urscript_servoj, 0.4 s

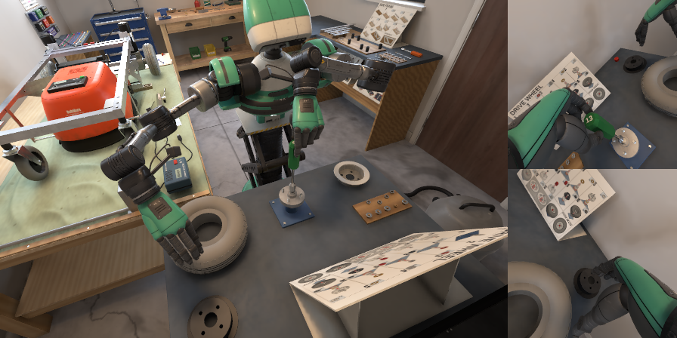R joints 86 64 -55 64 93 -77 -30, 599 -460 190, 0 0 -100, 89 46 0, 96, tips 15 -10 124, 21 99 126, 4 104 126, -12 104 122, -28 102 103. L joints 106 10 -70 90 66 -89 61, 500 -121 280, 0 -9 -100, -95 31 -2, 13, tips 15 -28 124, 15 -67 125, 7 -45 62, -10 -43 56, -22 -42 51. Torso joints 225. Base. Camera 950 -368 690, -70 19 -69, 33 94 -7
servoj([1.5042, 1.1106, -0.9530, 1.1208, 1.6170, -1.3491, -0.5303]) # right
rq_move(0) # right
set_thumb([0.015, -0.010, 0.124]) # right
set_index([0.021, 0.099, 0.126]) # right
set_middle([0.004, 0.104, 0.126]) # right
set_ring([-0.012, 0.104, 0.122]) # right
set_little([-0.028, 0.102, 0.103]) # right
servoj([1.8492, 0.1706, -1.2231, 1.5777, 1.1444, -1.5493, 1.0716]) # left
rq_move(220) # left
set_thumb([0.015, -0.028, 0.124]) # left
set_index([0.015, -0.067, 0.125]) # left
set_middle([0.007, -0.045, 0.062]) # left
set_ring([-0.010, -0.043, 0.056]) # left
set_little([-0.022, -0.042, 0.051]) # left
set_torso([0.225])
set_base([0.000, 0.000, 0.0000])

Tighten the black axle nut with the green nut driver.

set_thumb([0.015, -0.010, 0.123]) # right
set_index([0.021, 0.103, 0.125]) # right
servoj([1.8815, 0.1202, -1.2505, 1.5585, 1.0899, -1.6655, 1.2896]) # left
rq_move(255) # left
set_thumb([0.017, -0.043, 0.120]) # left
set_index([0.017, -0.053, 0.121]) # left
set_base([0.000, 0.000, 0.0001])
